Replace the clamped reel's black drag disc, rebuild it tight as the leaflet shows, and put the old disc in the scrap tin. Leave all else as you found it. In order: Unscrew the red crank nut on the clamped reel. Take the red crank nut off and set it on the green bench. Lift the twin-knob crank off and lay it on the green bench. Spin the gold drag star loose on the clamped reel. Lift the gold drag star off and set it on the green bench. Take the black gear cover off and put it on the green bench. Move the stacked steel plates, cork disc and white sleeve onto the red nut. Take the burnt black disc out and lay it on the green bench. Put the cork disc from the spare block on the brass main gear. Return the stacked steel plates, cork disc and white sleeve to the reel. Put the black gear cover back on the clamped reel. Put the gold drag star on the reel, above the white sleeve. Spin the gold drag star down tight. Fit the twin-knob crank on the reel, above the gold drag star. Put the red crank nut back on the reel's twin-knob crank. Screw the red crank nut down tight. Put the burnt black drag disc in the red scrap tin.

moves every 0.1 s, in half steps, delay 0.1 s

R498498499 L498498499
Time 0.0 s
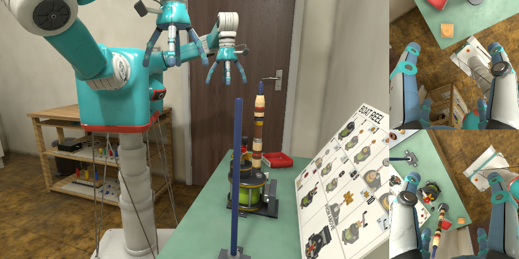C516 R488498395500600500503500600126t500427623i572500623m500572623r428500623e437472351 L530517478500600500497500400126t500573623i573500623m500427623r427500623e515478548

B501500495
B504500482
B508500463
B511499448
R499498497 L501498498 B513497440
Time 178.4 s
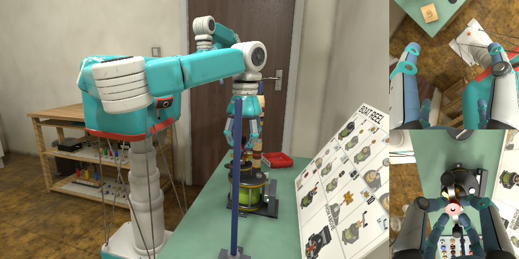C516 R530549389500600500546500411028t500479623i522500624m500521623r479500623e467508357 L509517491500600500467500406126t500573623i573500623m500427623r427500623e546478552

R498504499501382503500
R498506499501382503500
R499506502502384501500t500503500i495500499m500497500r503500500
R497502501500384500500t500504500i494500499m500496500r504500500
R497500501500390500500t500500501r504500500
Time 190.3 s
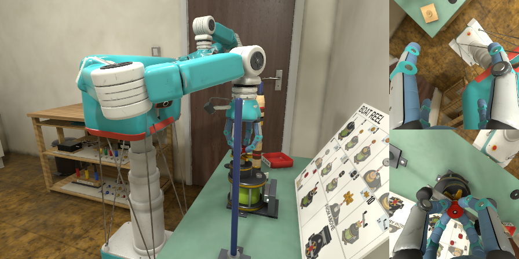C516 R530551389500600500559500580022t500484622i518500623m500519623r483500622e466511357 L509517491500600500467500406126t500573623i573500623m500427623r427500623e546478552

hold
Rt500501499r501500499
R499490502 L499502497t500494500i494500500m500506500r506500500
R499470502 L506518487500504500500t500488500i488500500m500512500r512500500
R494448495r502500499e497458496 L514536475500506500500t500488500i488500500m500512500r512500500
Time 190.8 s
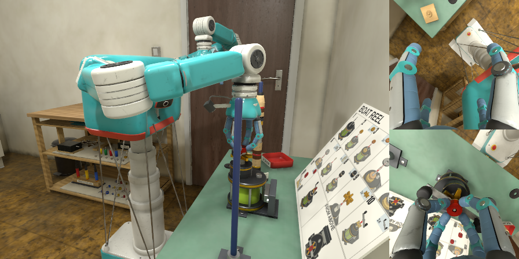C516 R530549389500600500560500580024t500482622i520500623m500520622r482500622e466510357 L509518490500600500466500406125t500569623i569500624m500431624r431500624e546478552

R479432479t500499500i501500500r499500500e479438488 L520554463500508500500t500491500i489500500m500511500r511500500
R461424464499500502500t500498501m500501500r498500501e457434482 L524564454498512499500t500494500i489500500m500511500r511500500
R448424451t500497501r497500501e441436479 L525572450498512499500t500495500i489500500m500511500r511500500
R440430443i501500500r497500501e431444479 L527576451500512500500t500495500i489500500m500511500r511500500
R437434440t500498501m500501501r498500501e427456481 L528576449500512500500t500494500i489500500m500511500r511500500
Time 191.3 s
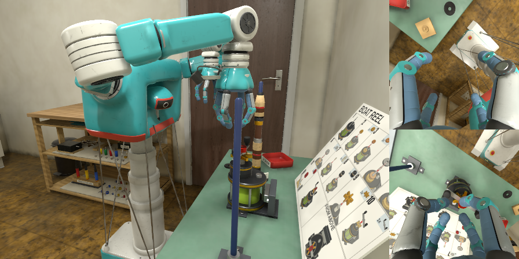C516 R520531380500600500560500580026t500481622i521500623m500521622r481500622e458495353 L515536479499600500458500409094t500556624i551500623m500449623r449500623e548489544

R439436441 L529574447499512497500t500493500i489500500m500511500r511500500
R440438443 L528576449498512499500t500492500i488500500m500512500r512500500
R447444449r499500500 L527574451498512499500t500491500i489500500m500511500r511500500
R457456460 L528576449498512499500t500491500i495500500m500505500r505500500
R472470474 L528574449500512500500t500489500i496500500m500504500r504500500
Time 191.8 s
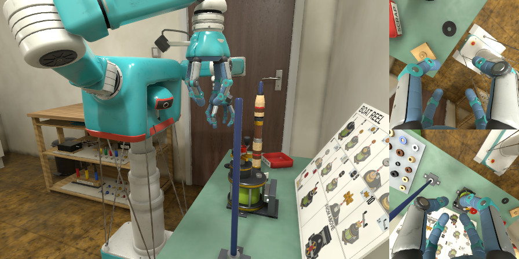C516 R505515365500600500559500580029t500479623i521500623m500522623r479500623e440487350 L523558464500600500447500415067t500544624i536500624m500464624r464500624e548503534

R487484490 L528574449500512500500t500498499i496500499m500504499r504500499
R496494498 L527574451499512497500t500489497i481500494m500519494r519500494
L525574456499512497500t500495500i499500500m500501500r501500500
L519566465498510499500t500489498i489500497m500511497r511500497
L512550479t500500501i508500502m500492502r492500502
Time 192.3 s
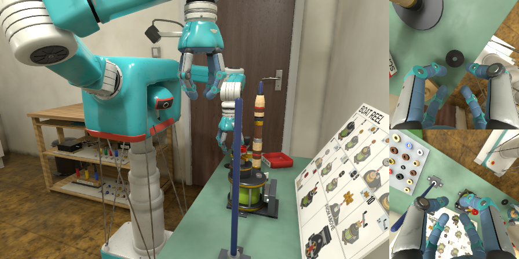C516 R502513363500600500559500580029t500479623i521500623m500522623r479500623e436485350 L531579451500600501438501422045t500532622i526500622m500474622r474500622e544515523

L507534490
L502516496
hold
L497496501500502500500
hold
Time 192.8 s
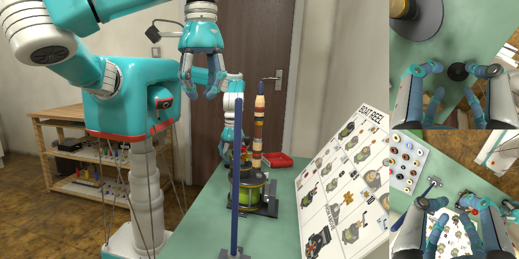C516 R502513363500600500559500580029t500479623i521500623m500522623r479500623e436485350 L532586448500600500437500423051t500533623i532500623m500468623r468500623e542520520

hold
L491502496
L485508491
L487514494
L496514500t500496500i496500500m500504500r504500500
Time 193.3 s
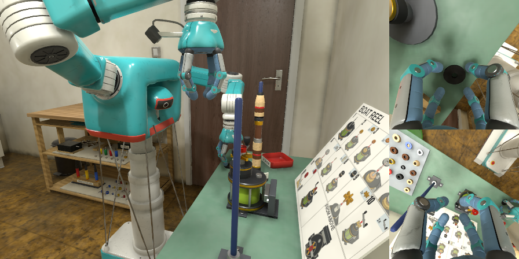C516 R502513363500600500559500580029t500479623i521500623m500522623r479500623e436485350 L530587447500600500436500423051t500533623i532500623m500468623r468500623e541521518

L499510502t500488500i489500500m500511500r511500500
Li489500500m500511500r511500500
Lt500492500i491500500m500509500r509500500
L500498500t500496499i493500498m500507498r507500498
Lt500497500i497500500m500503500r503500500
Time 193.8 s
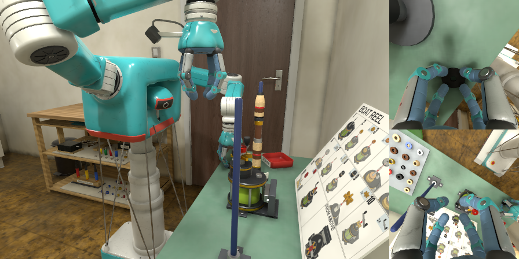C516 R502513363500600500559500580029t500479623i521500623m500522623r479500623e436485350 L530590447500600500436500423029t500521623i522500623m500478623r478500623e540522518

Lt500497499i495500499m500505499r505500499
Lt500492496i489500495m500511495r511500495
Lt500499500i498500500m500502500r502500500
Lt500495498i493500497m500507497r507500497
Lt500503502i502500502m500498502r498500502
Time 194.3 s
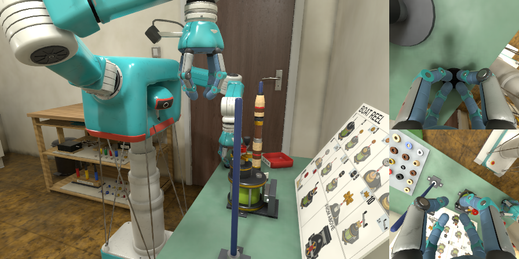C516 R502513363500600500559500580029t500479623i521500623m500522623r479500623e436485350 L530590447500600500436500423014t500515621i513500620m500487620r487500620e540522518

Lt500499499i498500499m500502499r502500499
L498494499t500504501i504500501m500496501r496500501
Lt500511501i513500502m500487502r487500502
Lt500516502i519500503m500481503r481500503
L499496502t500514501i517500502m500483502r483500502
Li510500501m500490501r490500501
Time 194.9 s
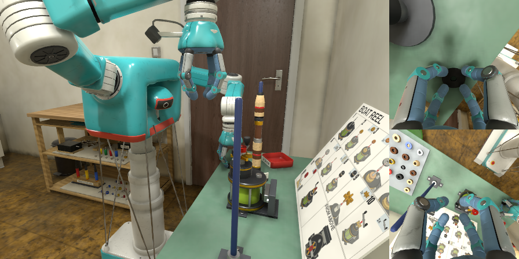C516 R502513363500600500559500580029t500479623i521500623m500522623r479500623e436485350 L530589447500600500436500423040t500528623i526500623m500474623r474500623e540522518

hold
hold
hold
L497484501
L497470501
L500468500
